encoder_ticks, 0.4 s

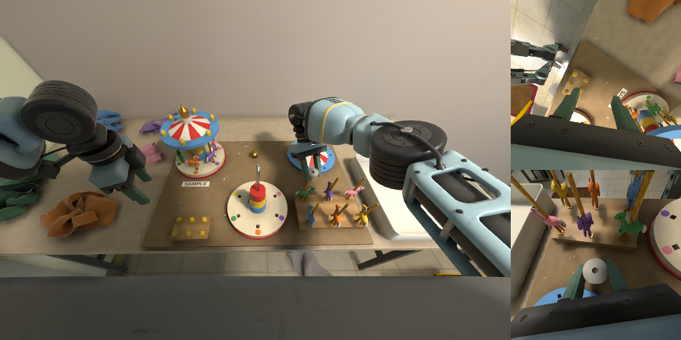R joints 107 6 -113 35 -69 111 6, 533 -200 60, -60 -23 -76, -37 93 1, 37. L joints 114 64 -85 126 94 -92 -9, 399 270 184, 1 -5 -100, 95 31 -1, 58. Torso joints 432. Base. Head 0 51. Camera 176 0 535, 62 0 -78, 0 -100 0
3263,2121,762,2449,1258,3306,2113,37,3345,2774,1081,3485,3118,1006,1946,58,432,0,0,2048,2048,2634

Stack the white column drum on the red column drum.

3342,2258,861,2686,1445,3262,2567,24,3357,2779,1072,3477,3117,982,1915,58,431,0,0,2048,2048,2633
